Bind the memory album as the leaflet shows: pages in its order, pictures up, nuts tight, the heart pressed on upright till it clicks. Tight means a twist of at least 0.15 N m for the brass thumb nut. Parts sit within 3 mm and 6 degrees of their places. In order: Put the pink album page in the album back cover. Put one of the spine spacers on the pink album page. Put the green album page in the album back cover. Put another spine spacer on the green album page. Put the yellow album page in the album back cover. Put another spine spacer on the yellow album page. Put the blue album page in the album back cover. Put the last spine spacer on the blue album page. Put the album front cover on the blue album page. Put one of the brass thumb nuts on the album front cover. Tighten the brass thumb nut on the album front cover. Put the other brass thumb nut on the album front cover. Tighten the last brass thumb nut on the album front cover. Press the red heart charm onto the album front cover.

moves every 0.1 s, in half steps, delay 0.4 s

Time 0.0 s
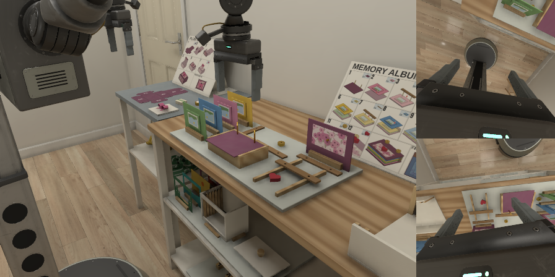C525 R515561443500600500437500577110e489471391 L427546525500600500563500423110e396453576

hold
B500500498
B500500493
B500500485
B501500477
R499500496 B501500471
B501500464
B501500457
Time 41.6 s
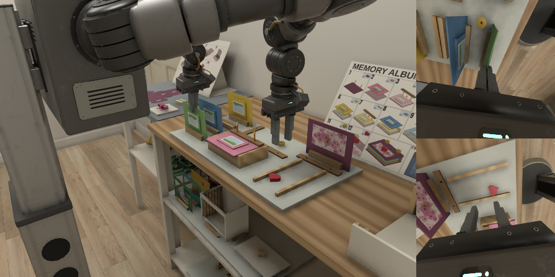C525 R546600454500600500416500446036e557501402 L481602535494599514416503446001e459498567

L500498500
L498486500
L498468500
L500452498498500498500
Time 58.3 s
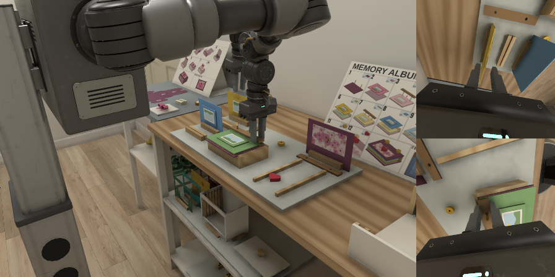C525 R533612486500600500415500447021e548513435 L525593562495599514416503446024e472501553

hold
R502500500500500502510
R502500500500500502504
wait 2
R500498500 L500502500
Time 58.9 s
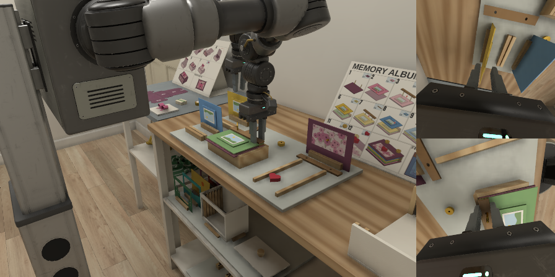C525 R533613486500600500415500447021e548514435 L525593562495599514416503446024e472501553

R500490500 L500514502
R500476500e500476498 L500526502500502500500
R500456500 L502530502
R500440496500500500511 L502530500
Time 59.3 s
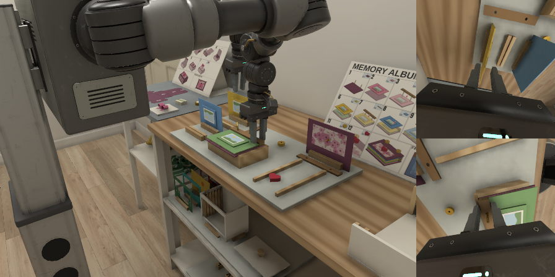C525 R533613486499600500415499447025e548514435 L525593562495599514416503446024e472501553

R508456477 L500524500
R516480451 L500516500
R529492424 L500510500
R534492409e525484418 L500506498500500500476
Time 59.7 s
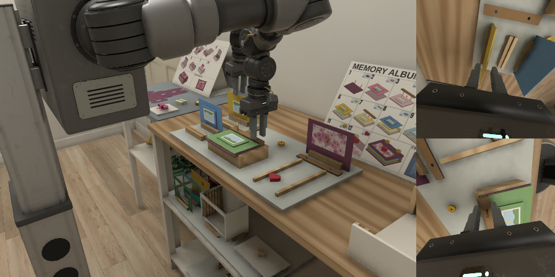C525 R534608486499600500415499447025e548509435 L526598563495599514415503447024e473504553

R534494409 L500502498
R529492418500498498500
R526494430
R521494442
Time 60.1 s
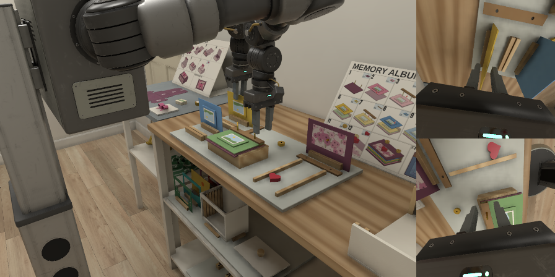C525 R537602477499600500415499447036e552505425 L526602563495599514415503447024e473507553

R518496453
R513498467
R506498482
R503498494
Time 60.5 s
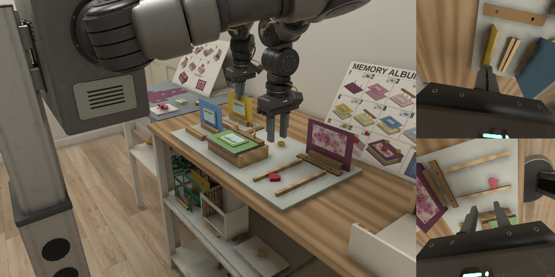C525 R544600459500600500416500446036e556502407 L526602563495599514415503447002e473508553

R500500500
hold
L500498500
L500484500
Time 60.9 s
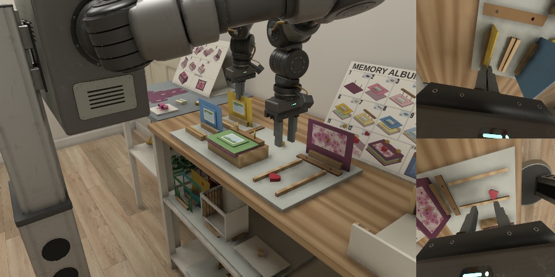C525 R547600452500600500416500446036e557502399 L526602563495599514415503447001e473508553

L498468500e496470500
L498454498498498498500
L501446492494492495500
L506452472477476488500
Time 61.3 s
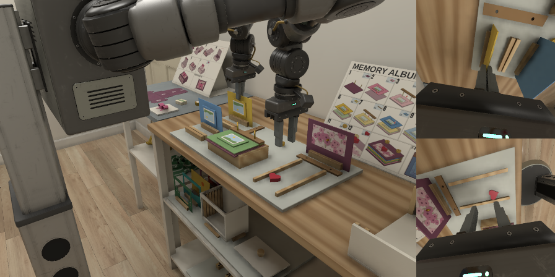C525 R547600452500600500416500446036e557502399 L526602563495599514415503447001e473508553

L512464455460458480500
L515480443450448475500
L514486435448446475500
L512488429446444475500
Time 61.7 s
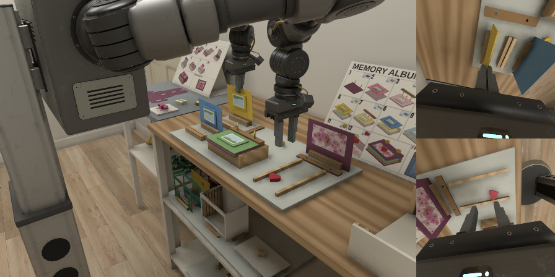C525 R547600452500600500416500446036e557502399 L526593562496599512417504445001e471501554

L509490424446444473500
L505494422448442473500e415582573
L503494422448440473500e415586557
L499496422446442473500
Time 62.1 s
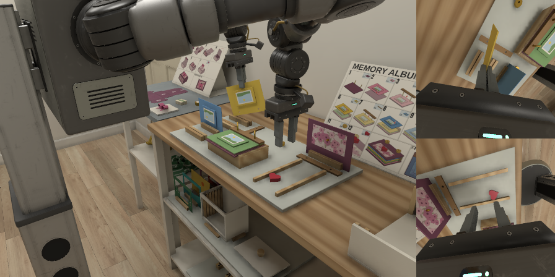C525 R547600452500600500416500446036e557502399 L529588550514597482441493420001e459504569

L493498421446442473500
L489498425450442473500
L483500424452440474500
L478502428454444474500
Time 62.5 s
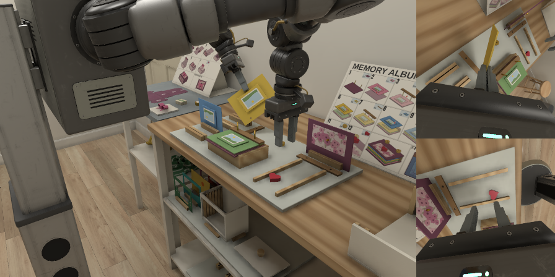C525 R547600452500600500416500446036e557502399 L530586534544581461474469408001e442520583

L476502434458448474500e457630462
L477504446464456479500
L476506456471464483500
L477508462475468484500
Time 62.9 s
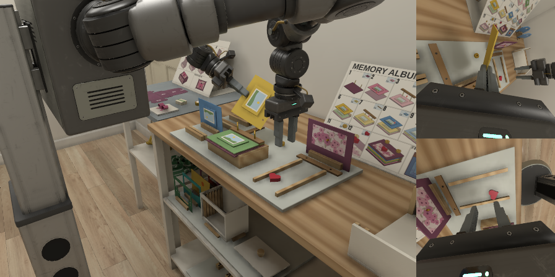C525 R547600452500600500416500446036e557502399 L528586518575555462503440420001e429543586

L479508466477470486500
L479510468479472486500
L477510466479470484500
L470516459476464482500
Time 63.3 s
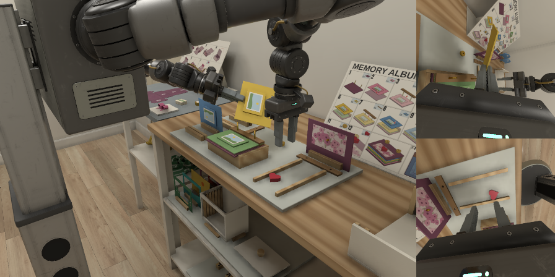C525 R547600452500600500416500446036e557502399 L524586506591534477515420441001e421568576

L460522454470456479500
L454530456468452477500e444580302
L452536457468450477500e448550321
L459542466470454477500e459524354
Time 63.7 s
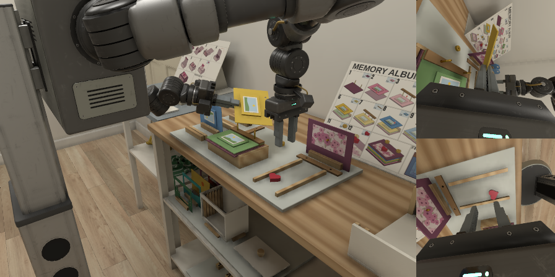C525 R547600452500600500416500446036e557502399 L520587499597521492516411458001e414593554

L468546475474462480500e461510376
L479544486481474486500e462504410
L488538495491486493500e477500448
L496522498496494498500
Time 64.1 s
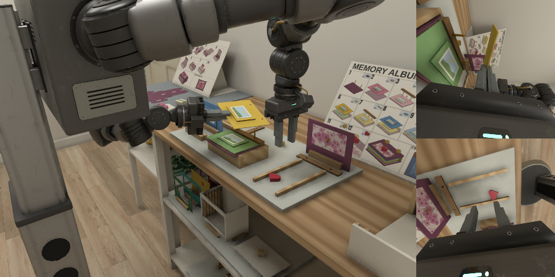C525 R547600452500600500416500446036e557502399 L511593490598507520510402484001e403611516

hold
hold
hold
hold
